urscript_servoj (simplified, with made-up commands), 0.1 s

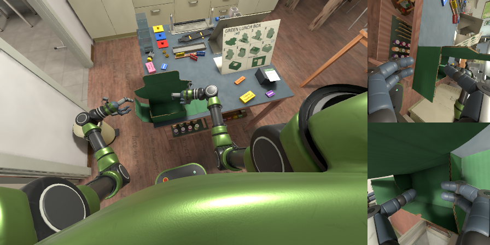R joints 7 3 94 77 -79 86, 568 -96 88, 36 54 -76, -10 -78 -61, 43, tips 0 -30 129, 12 30 131, -12 29 131. L joints 22 10 82 96 -93 81, 582 181 127, 38 -75 -55, 4 -58 81, 56, tips 0 37 134, 12 -36 136, -12 -37 136. Torso joints 578. Base. Camera 88 -14 821, 40 -11 -91, -26 -97 0
right: servoj([0.1295, 0.0557, 1.6412, 1.3517, -1.3715, 1.5066])
right: rq_move(169)
right: set_thumb([0.000, -0.030, 0.129])
right: set_index([0.012, 0.030, 0.131])
right: set_middle([-0.012, 0.029, 0.131])
left: servoj([0.3828, 0.1779, 1.4267, 1.6749, -1.6253, 1.4215])
left: rq_move(142)
left: set_thumb([0.000, 0.037, 0.134])
left: set_index([0.012, -0.036, 0.136])
left: set_middle([-0.012, -0.037, 0.136])
set_torso([0.578])
set_base([0.000, 0.000, 0.0000])

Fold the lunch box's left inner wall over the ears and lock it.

right: servoj([0.1331, 0.0593, 1.6063, 1.3734, -1.3717, 1.4800])
right: rq_move(151)
right: set_index([0.012, 0.042, 0.134])
right: set_middle([-0.012, 0.034, 0.133])
left: servoj([0.4156, 0.1765, 1.4018, 1.6740, -1.6106, 1.4018])
left: set_thumb([0.000, 0.037, 0.135])
left: set_index([0.012, -0.035, 0.136])
left: set_middle([-0.012, -0.036, 0.136])
set_base([0.000, 0.000, 0.0001])
